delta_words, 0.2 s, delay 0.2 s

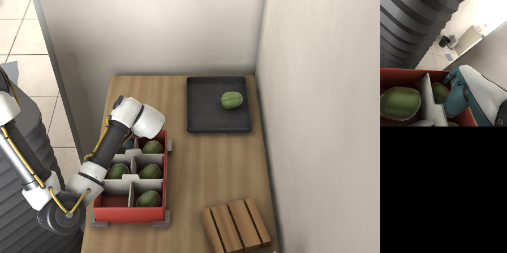R -215 1087 890, -5 100 7, -79 -8 61, 34, tips 15 13 124, 15 80 125, 6 45 63, -10 42 56, -22 42 51. Base. Camera 1140, 0 74 67, 100 0 0

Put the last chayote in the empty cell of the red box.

R right 15 up 73 near 4 cw 2 open 3t500498500i500503500m500498508r500499504l501498505 B500500500
